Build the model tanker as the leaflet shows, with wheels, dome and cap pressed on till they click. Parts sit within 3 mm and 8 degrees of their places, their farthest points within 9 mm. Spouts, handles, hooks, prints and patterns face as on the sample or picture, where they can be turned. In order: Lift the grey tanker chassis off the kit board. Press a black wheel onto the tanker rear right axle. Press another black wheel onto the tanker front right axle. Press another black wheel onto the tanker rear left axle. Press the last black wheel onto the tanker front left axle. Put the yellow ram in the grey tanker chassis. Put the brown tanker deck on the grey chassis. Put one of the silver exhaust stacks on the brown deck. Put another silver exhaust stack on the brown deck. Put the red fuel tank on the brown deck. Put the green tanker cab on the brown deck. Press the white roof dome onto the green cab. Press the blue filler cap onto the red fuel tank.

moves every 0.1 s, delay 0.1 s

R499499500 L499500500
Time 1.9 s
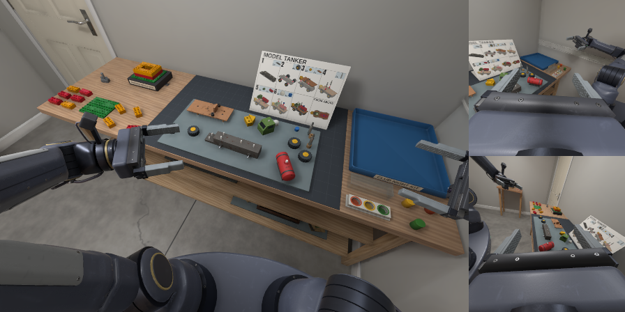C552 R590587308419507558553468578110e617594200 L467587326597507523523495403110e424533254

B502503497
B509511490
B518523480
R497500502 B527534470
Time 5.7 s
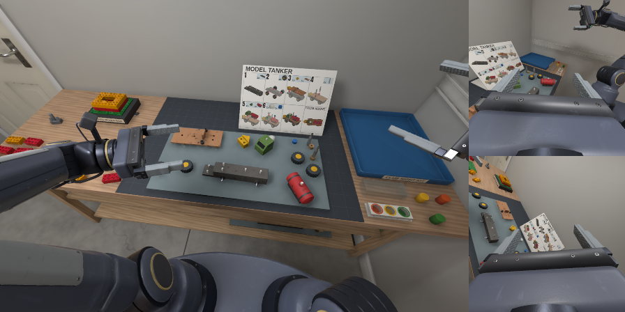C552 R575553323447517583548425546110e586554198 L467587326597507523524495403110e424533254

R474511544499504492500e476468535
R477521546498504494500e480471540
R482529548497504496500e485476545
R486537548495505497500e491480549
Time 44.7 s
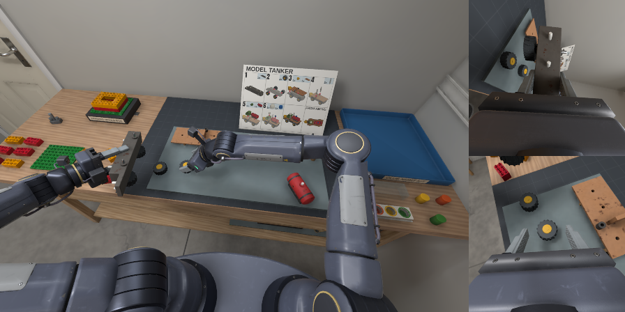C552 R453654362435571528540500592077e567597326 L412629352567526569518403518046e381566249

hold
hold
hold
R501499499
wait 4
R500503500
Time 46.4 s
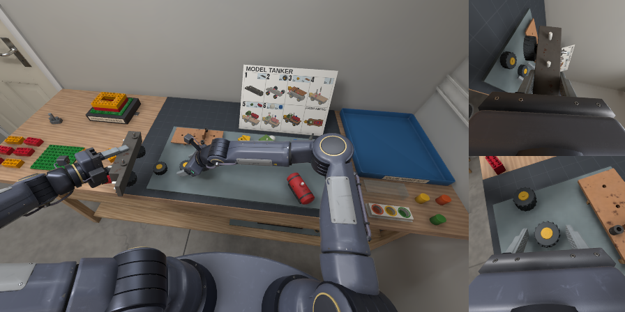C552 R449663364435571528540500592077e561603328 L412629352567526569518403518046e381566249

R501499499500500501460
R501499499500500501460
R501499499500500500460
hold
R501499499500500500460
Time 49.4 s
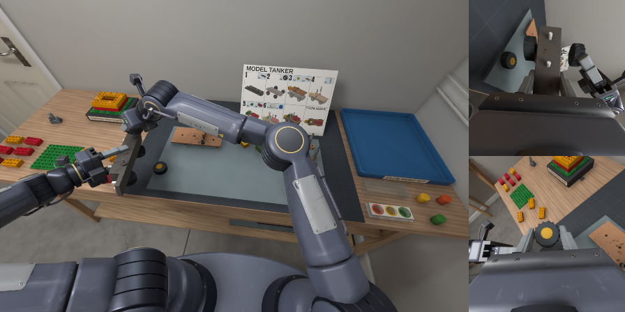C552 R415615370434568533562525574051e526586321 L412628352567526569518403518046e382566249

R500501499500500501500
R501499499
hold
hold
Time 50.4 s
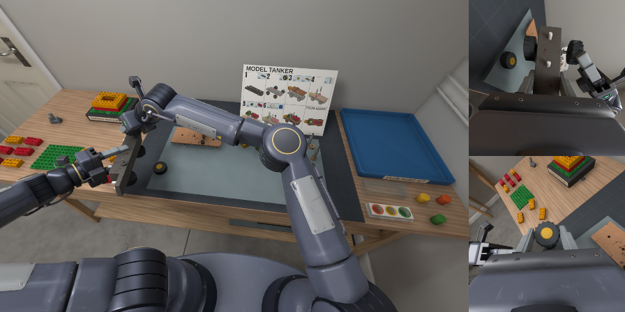C552 R414616370433567533562525574051e525587321 L412628352567526569518403518046e381566249

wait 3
R501500499
R501502498500500499500
R500506498
R499509497
R499510497
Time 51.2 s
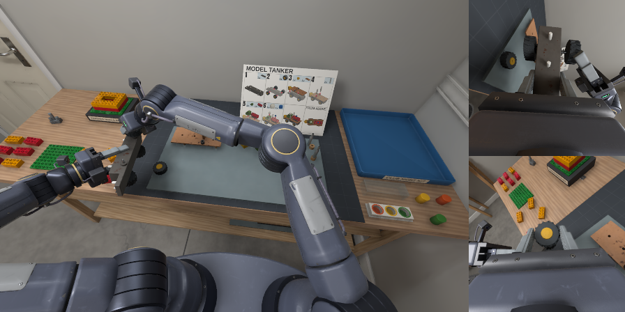C552 R413618370434568533562525574051e524587321 L412628352567526569518403518046e381566249

R500508496
hold
R501501498
hold
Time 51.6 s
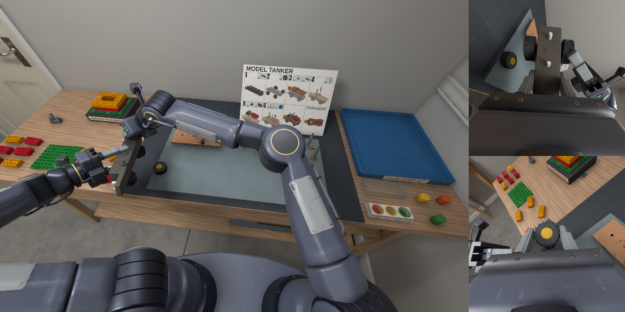C552 R413621370434567533562525574051e525588321 L412629352567526569518403519046e381566249

hold
R500502498 L501494500503500499500
R500504497 L502491500505501498500
R500507497499500499500 L503489500508501498500
R500510496 L504487501510501497500
R500513496 L504485501510502497500
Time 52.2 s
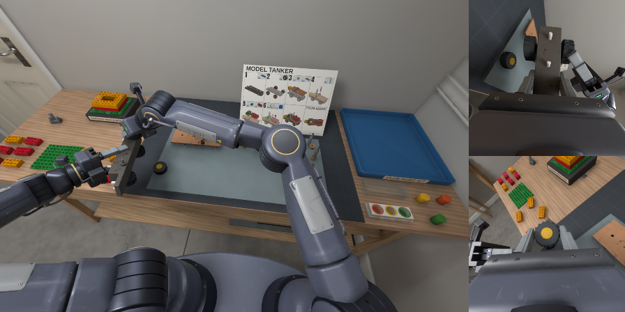C552 R413620370433567533562525574051e525588321 L412628352567525570518403517046e381566249

R500514496 L504484502511502497500e489518493
R500515496498499497500 Le489519493
hold
hold
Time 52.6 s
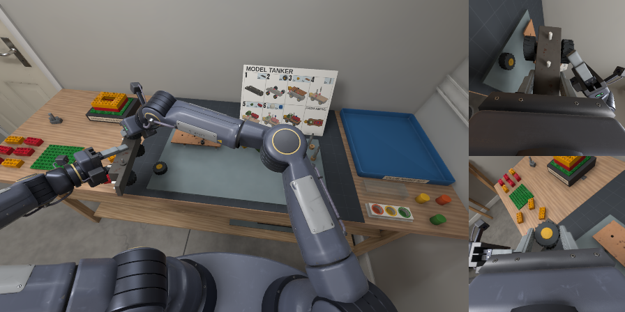C552 R413620370433566534562525574051e525588321 L412628352567524570518403516046e381567248

hold
R500511496 L504491500506501497500
R501508497498499498500 L503495500503501498500
R501504498 L502499499501501499500
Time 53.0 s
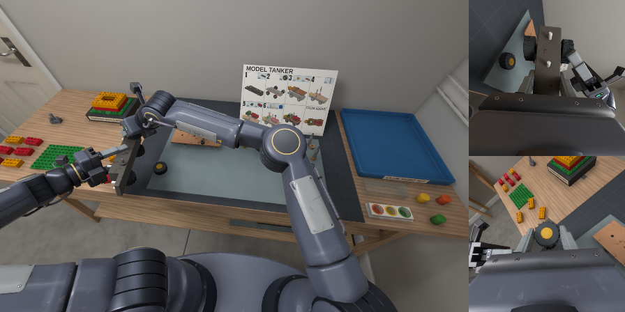C552 R413620370433567533562525574051e525588321 L412628352567525570518403517046e381566248

R501500498500500499500 L500501499499500500500
L500501498499500500500
L500500498499500500500
hold
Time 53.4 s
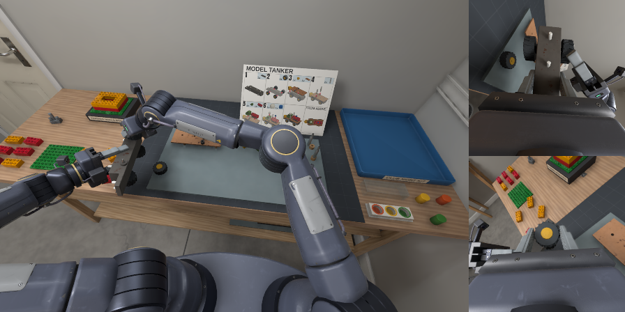C552 R413621370434567533563525574051e525588321 L412628352567525569518403518046e381566249

hold
R501497499501499500513
hold
hold
hold
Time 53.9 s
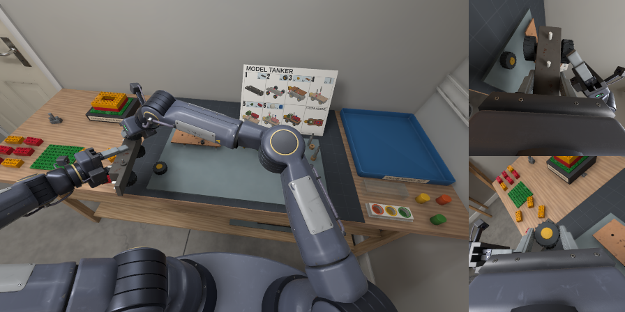C552 R413621370434567533562525574051e524589321 L412628352567525570517403518046e381566249

R502499499500500500500
hold
hold
hold
R501495498
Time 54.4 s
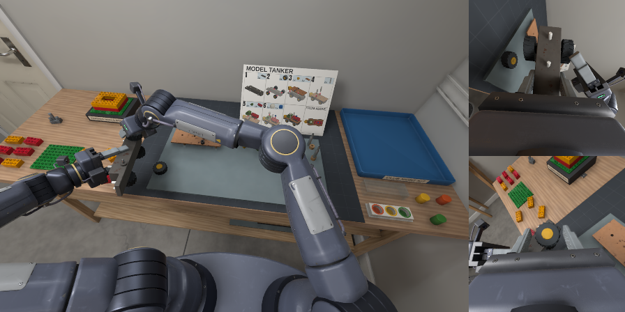C552 R413620370434567533562525574064e525588321 L412629352567527569518404519046e382565249

R503490497500499500512
R511485494502497500500
R520486490503494499500
R531494485505489498500
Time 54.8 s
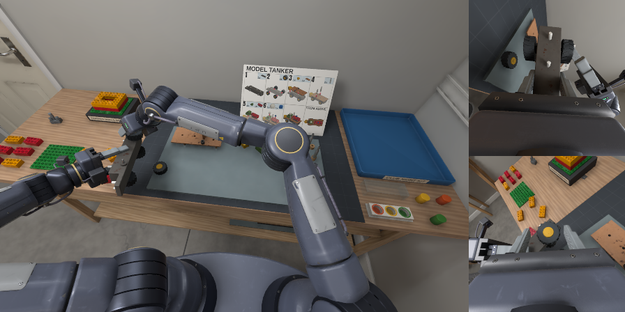C552 R416617368433567532560524576075e527587321 L412629352567526569518404519046e382565249

R536508482506485497500
R529528486507482496500
R516544490507481496500
R507558493508481495500e507543512
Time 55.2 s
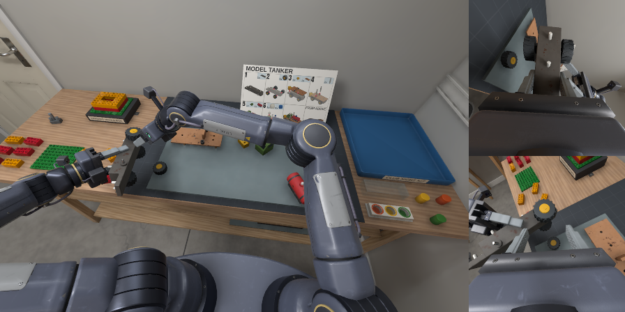C552 R427623363430568523543514589076e541588325 L412629352567527569518404519046e381565249

R503563495508481496500e502546510
R500559497507483497500
R499550498505487497500
R498533498503492498500
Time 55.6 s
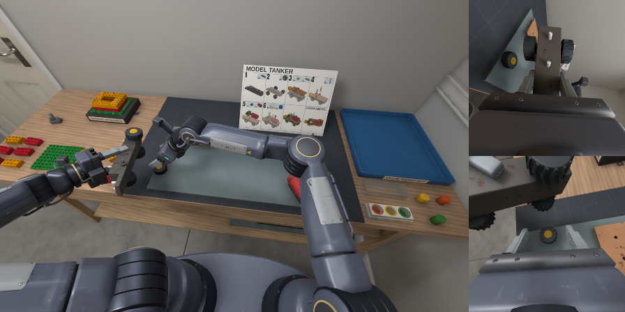C552 R428648361430570513520502598076e544605328 L412629352567527569518404519046e381566249

R499518499502496499500
R500508499
hold
hold
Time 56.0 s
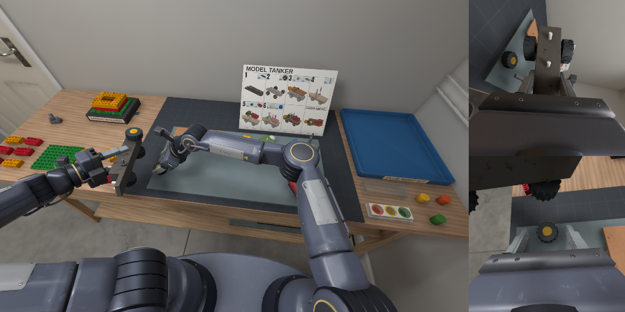C552 R427655361430571510515500599076e542611329 L412629352567527569518404519046e381566249

hold
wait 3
R499503500
R498507500
R495514500 L501498499
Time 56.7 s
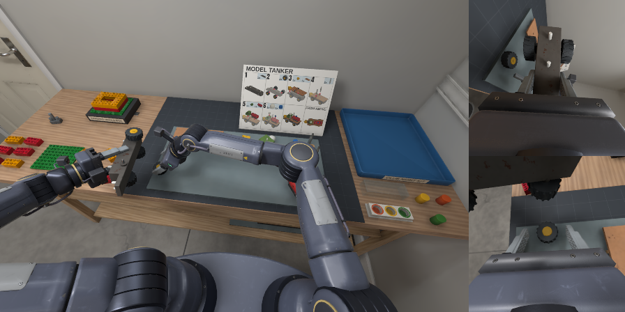C552 R426656361430571510515500599076e542611329 L412629352567527569518404519046e381566249

R494516500
R494515500
R496509499
R499504499
